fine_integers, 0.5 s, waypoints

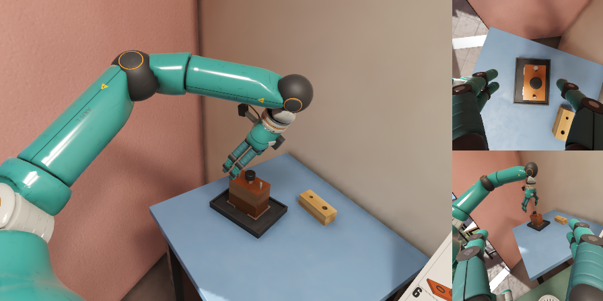R 392 -169 273, 35 93 -9, 90 -36 -26, 126, tips 0 -75 146, 12 74 147, -12 74 147. L 568 279 178, -11 44 -89, 97 24 0, 95, tips 0 57 145, 12 -55 147, -12 -56 146. Base. Camera 161 -228 656, 47 68 -57, 82 -57 0
39177,-16874,27289,-16197,-8349,-12359,12610,0,-7488,14559,1151,7362,14674,-1152,7362,14674,56793,27927,17806,-16900,-21613,-4049,9515,0,5670,14520,1152,-5549,14659,-1152,-5559,14647,0,0,0

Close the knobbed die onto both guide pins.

39180,-16868,27264,-16207,-8344,-12362,12610,0,-7487,14559,1152,7361,14675,-1152,7361,14675,52921,27618,19902,-16900,-21613,-4049,9568,0,5699,14516,1152,-5589,14653,-1151,-5599,14642,13,1,1
